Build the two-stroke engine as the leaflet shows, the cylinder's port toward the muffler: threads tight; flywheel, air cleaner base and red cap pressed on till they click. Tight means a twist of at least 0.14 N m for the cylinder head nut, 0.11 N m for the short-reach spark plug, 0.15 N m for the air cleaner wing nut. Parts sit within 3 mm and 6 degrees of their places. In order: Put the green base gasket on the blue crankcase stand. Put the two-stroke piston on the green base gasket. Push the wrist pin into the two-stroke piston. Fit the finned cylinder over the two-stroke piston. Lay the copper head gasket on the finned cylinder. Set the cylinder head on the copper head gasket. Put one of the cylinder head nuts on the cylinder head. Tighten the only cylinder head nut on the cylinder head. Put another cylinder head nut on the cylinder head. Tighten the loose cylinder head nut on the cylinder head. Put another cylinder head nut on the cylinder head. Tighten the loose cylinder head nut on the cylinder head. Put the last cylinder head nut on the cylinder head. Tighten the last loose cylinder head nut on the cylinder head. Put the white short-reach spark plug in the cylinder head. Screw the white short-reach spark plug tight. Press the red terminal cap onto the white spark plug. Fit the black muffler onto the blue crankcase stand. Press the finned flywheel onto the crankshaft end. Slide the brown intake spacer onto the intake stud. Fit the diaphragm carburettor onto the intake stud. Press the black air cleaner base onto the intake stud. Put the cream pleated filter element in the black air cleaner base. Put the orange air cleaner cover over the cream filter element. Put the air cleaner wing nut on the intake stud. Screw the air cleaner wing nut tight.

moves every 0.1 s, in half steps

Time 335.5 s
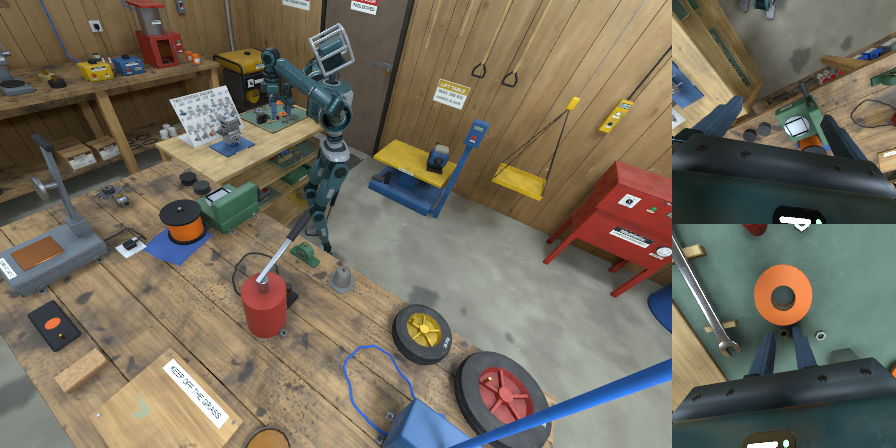C544 R435756821501600501416500555025e488653797 L449641557500600500525500403110e514620544

R500514500
hold
hold
R500500500500500500475
hold
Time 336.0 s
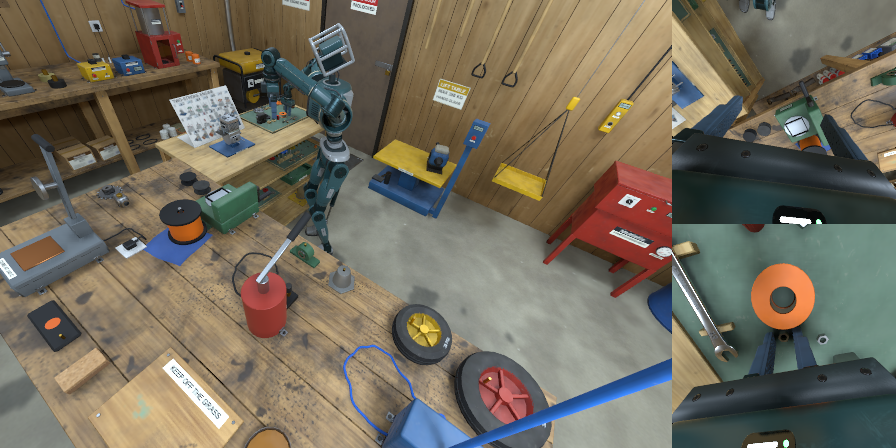C544 R436758821501600501416500555022e487654797 L449641557500600500525500403110e514620544

hold
hold
hold
hold
R500476500
R500452500
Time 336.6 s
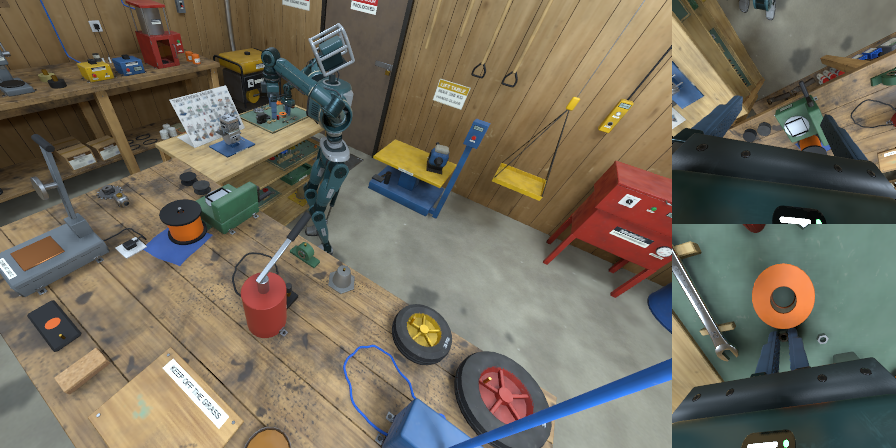C544 R435756821501600501416500555014e488653797 L449641557500600500525500403110e514620544

R504436499
R506432495
R503438499e532484499
R497454501
R497476503
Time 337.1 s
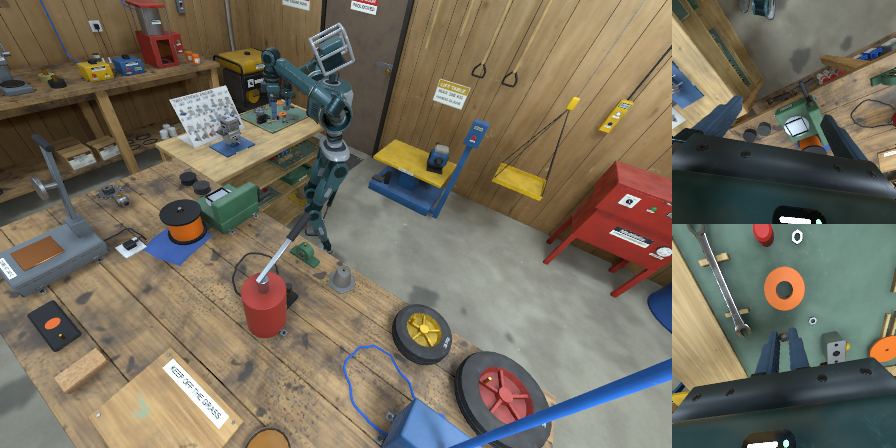C544 R436740821501600501416500555014e496647797 L449641557500600500525500403110e515620543

hold
hold
hold
B503502500
B511509500
R499500497 B521518500
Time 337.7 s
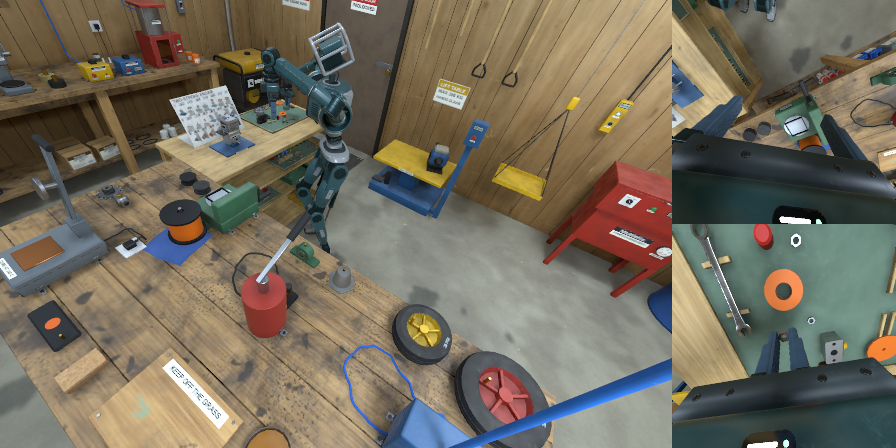C544 R435740820500600501416500555014e495647795 L448641556499600500525500403110e513620542

B528524501
B530525501
B526522500
B517514500
B506505500
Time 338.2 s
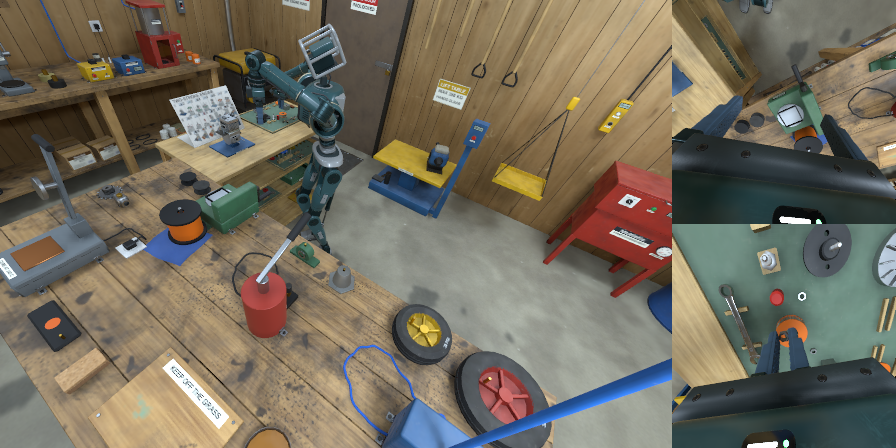C544 R423739805501600502416500555014e484647781 L437642540500600500525500403110e503620527

hold
hold
hold
hold
hold
